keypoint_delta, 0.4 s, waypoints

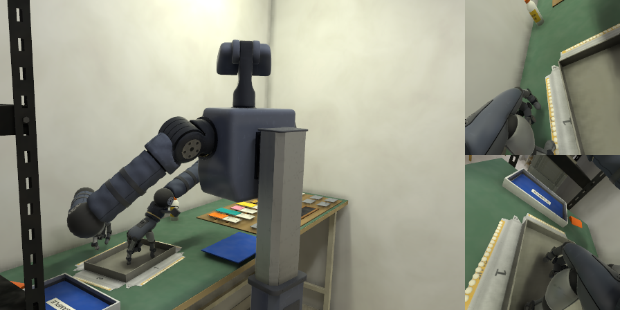R -307 560 1233, -1 100 0, -72 -1 -70, 53, tips 15 1 125, 15 93 125, 6 43 75, -10 40 66, -22 39 60. L -472 556 1314, -1 99 -11, -11 -11 -99, 39, tips 15 -10 116, 15 -84 116, 6 -43 75, -10 -40 67, -22 -39 60. Base. Camera 583, 0 15 99, 100 -3 0

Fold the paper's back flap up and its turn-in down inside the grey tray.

R501512499495500498502500504t500500500i500499500m500500500r500500501l500500500 L502507498500500505499499496t500500500i501501500m500500500r500500501l500500500 B500500500
